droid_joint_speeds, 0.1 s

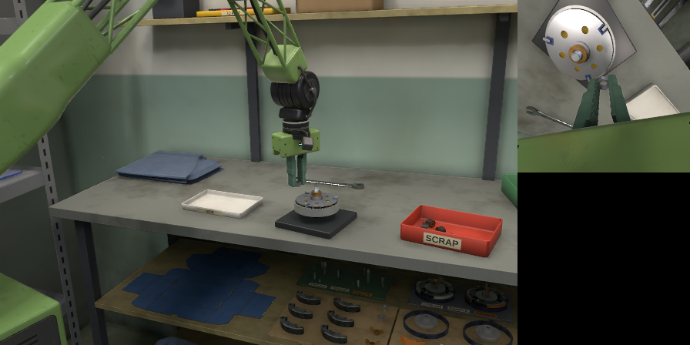R joints 4 47 99 0 34 -70, 888 -52 90, 0 0 -100, -92 39 0, 17. Torso joints 725. Base. Camera -145 -722 511, 76 58 -30, 60 -80 -4

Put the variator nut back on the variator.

[0.14, -0.06, -0.04, 0.01, 0.09, -0.81, 1.00, 0.000, 0.000, 0.000, 0.00]
